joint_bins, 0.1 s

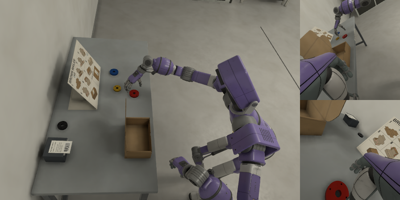R joints 80 45 -23 58 71 -73 -41, 626 -404 853, 0 0 -100, 85 52 0, 93, tips 15 -7 124, 21 101 125, 4 101 125, -13 102 121. L joints 52 66 -3 123 99 -86 -28, 399 249 963, 0 0 -100, -38 93 1, 41, tips 15 -19 124, 21 -75 125, 4 -75 125, -12 -76 121. Torso joints 374. Base. Camera 684 690 2054, -11 -63 -77, -99 4 11

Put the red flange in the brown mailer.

125 126 128 124 128 132 124 224 128 134 130 128 125 129 128 126 128 128 128 128 128 128 128 128 128 128 128 109 128 128 128 128 128 128 128 128 128 128 128 128 128 128 128 128
